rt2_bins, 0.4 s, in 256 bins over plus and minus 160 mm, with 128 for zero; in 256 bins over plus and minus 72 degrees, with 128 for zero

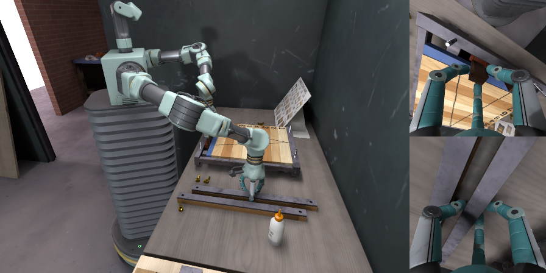R 464 -528 24, -2 -6 -100, 42 91 -7, 31, tips 0 -33 147, 21 12 147, -10 10 150. L 370 -173 130, 4 0 -100, -57 82 -2, 38, tips 0 27 146, 23 -13 146, -24 -14 147. Base. Camera 156 -1166 663, 17 86 -48, 98 -21 -3

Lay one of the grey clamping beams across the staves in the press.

0 128 128 130 128 128 128 247 128 149 120 106 115 115 147 116 110 128 128 132 128 128 128 185 128 128 128 128 128 128 128 128 128 128 128 128
